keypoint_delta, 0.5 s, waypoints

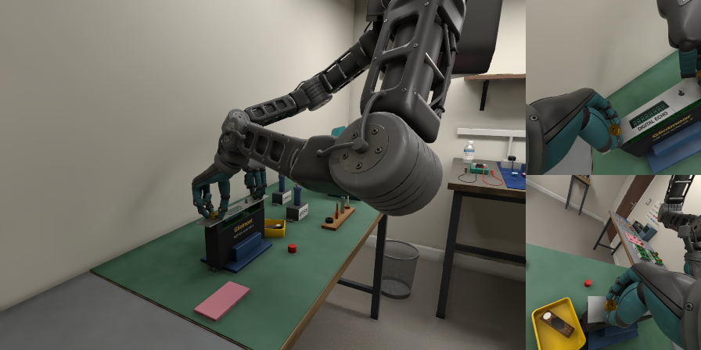R -24 279 888, 1 100 0, 44 -1 -90, 19, tips 15 27 125, 24 61 126, 7 60 126, -10 40 66. L -123 280 731, 0 100 0, 86 0 -51, 19, tips 15 -28 125, 24 -61 125, 6 -64 125, -10 -41 66. Base. Camera 432, 0 24 97, 100 1 0

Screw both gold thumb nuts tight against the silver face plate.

R500501500525500486475500518t502524493i498489496m499489494r500500497 L500501500471499499530499499t502477493i498509497m500513496r500500496 B500500500
